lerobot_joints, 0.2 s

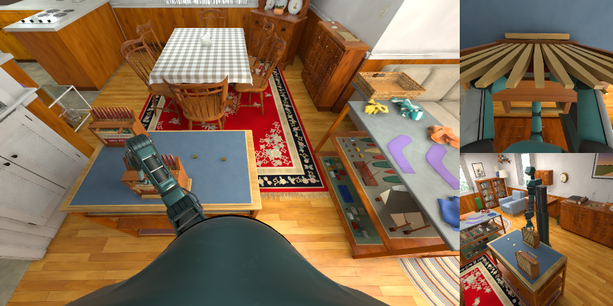R joints -41 34 87 14 -84 162, 461 364 1050, -1 0 -100, -47 -88 0, 61, tips 0 -36 151, 30 17 151, -40 23 152. Torso joints 806. Base. Camera 103 1 1692, 59 1 -81, 1 -100 0
{"j1.pos": -40.7, "j2.pos": 33.8, "j3.pos": 87.2, "j4.pos": 14.0, "j5.pos": -83.5, "j6.pos": 162.0, "grip.pos": 41, "thumb_x.pos": 0.0, "thumb_y.pos": -36.4, "thumb_z.pos": 151.3, "index_x.pos": 29.6, "index_y.pos": 17.1, "index_z.pos": 151.2, "middle_x.pos": -39.5, "middle_y.pos": 22.8, "middle_z.pos": 152.3, "t1.pos": 805.9, "forward.pos": 0.0, "left.pos": 0.0, "turn_left.pos": 0.0}

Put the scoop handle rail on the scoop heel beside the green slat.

{"j1.pos": -40.7, "j2.pos": 33.8, "j3.pos": 87.2, "j4.pos": 14.0, "j5.pos": -83.6, "j6.pos": 162.0, "grip.pos": 51, "thumb_x.pos": 0.0, "thumb_y.pos": -47.6, "thumb_z.pos": 152.3, "index_x.pos": 40.8, "index_y.pos": 23.7, "index_z.pos": 152.3, "middle_x.pos": -41.5, "middle_y.pos": 23.8, "middle_z.pos": 152.3, "t1.pos": 805.9, "forward.pos": -0.1, "left.pos": 0.0, "turn_left.pos": 0.0}
